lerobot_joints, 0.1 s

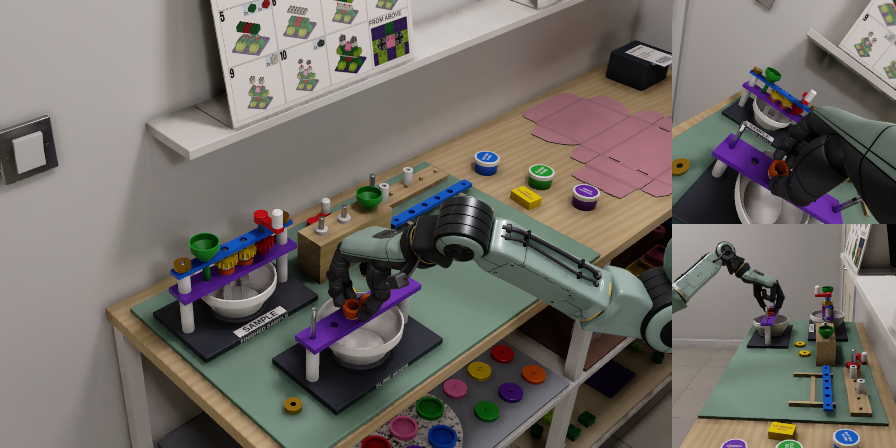R joints -32 8 113 -31 -86 43, 584 205 129, 17 3 -98, 94 -29 16, 21, tips 20 35 149, 31 75 150, 8 74 149, -13 51 67. Torso joints 724. Base. Camera 115 1134 1000, 39 -72 -57, -87 -49 3
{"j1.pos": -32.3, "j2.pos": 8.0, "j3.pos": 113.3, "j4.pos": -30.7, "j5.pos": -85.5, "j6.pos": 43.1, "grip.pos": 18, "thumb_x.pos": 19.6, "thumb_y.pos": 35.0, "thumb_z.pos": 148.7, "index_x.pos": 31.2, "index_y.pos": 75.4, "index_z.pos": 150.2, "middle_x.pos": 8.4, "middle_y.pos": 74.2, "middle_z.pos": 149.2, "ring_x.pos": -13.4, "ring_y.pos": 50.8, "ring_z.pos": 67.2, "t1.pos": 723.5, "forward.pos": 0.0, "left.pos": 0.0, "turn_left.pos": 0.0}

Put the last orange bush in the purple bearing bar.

{"j1.pos": -32.0, "j2.pos": 8.3, "j3.pos": 113.1, "j4.pos": -29.8, "j5.pos": -86.3, "j6.pos": 42.9, "grip.pos": 5, "thumb_x.pos": 21.1, "thumb_y.pos": 45.4, "thumb_z.pos": 146.0, "index_x.pos": 30.0, "index_y.pos": 68.4, "index_z.pos": 148.2, "middle_x.pos": 8.2, "middle_y.pos": 71.2, "middle_z.pos": 148.2, "ring_x.pos": -13.4, "ring_y.pos": 50.6, "ring_z.pos": 67.6, "t1.pos": 723.6, "forward.pos": 0.0, "left.pos": 0.0, "turn_left.pos": 0.0}
